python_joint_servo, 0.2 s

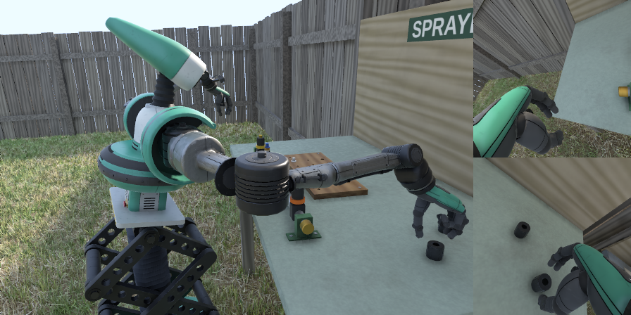R joints 98 84 -88 87 -110 57 -146, 562 -551 65, 0 0 -100, 91 -42 0, 52, tips 15 13 124, 23 80 125, 6 80 125, -10 40 66, -21 39 60. L joints 123 97 -86 113 75 -85 37, 459 475 214, 0 -1 -100, -92 -38 0, 30, tips 15 -24 124, 24 -69 126, 6 -69 126, -10 -40 66, -22 -39 60. Torso joints 179. Base. Camera -117 -974 485, 38 87 -31, 91 -41 -5
right.servo_j([1.718, 1.459, -1.531, 1.514, -1.927, 0.988, -2.542])
right.gripper.move(0.052)
right.move_thumb(0.015, 0.013, 0.124)
right.move_index(0.023, 0.080, 0.125)
right.move_middle(0.006, 0.080, 0.125)
right.move_ring(-0.010, 0.040, 0.066)
right.move_little(-0.021, 0.039, 0.060)
left.servo_j([2.148, 1.685, -1.495, 1.971, 1.313, -1.482, 0.641])
left.gripper.move(0.030)
left.move_thumb(0.015, -0.024, 0.124)
left.move_index(0.024, -0.069, 0.126)
left.move_middle(0.006, -0.069, 0.126)
left.move_ring(-0.010, -0.040, 0.066)
left.move_little(-0.022, -0.039, 0.060)
torso.move(0.179)
base.move(0.000, 0.000, 0.000)

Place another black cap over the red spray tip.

right.servo_j([1.717, 1.460, -1.531, 1.515, -1.930, 0.985, -2.534])
right.move_index(0.023, 0.081, 0.125)
left.move_thumb(0.015, -0.025, 0.124)
left.move_little(-0.021, -0.039, 0.060)
